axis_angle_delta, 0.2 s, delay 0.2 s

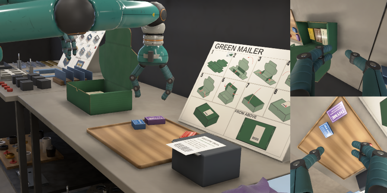R 542 -370 124, -1 0 -100, 75 -66 -1, 64, tips 0 -43 146, 12 38 147, -12 38 147. L 519 256 174, 5 -50 -86, 6 87 -50, 30, tips 0 24 146, 12 -23 147, -12 -23 147. Base. Camera -77 -1351 385, 50 83 -23, 86 -52 1

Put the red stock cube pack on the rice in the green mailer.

right position: 3.4 -9.7 0.1; rotation: -0.04 0.01 -1.00 9.4; gripper: 5.6; thumb: 0.0 0.4 0.0; index: 0.0 -0.2 0.0; middle: 0.0 -0.3 0.0
left position: 0.0 0.0 0.0; gripper: 3.0; thumb: 0.0 0.0 0.0; index: 0.0 0.0 0.0; middle: 0.0 0.0 0.0
base: 0.0 0.0 0.0
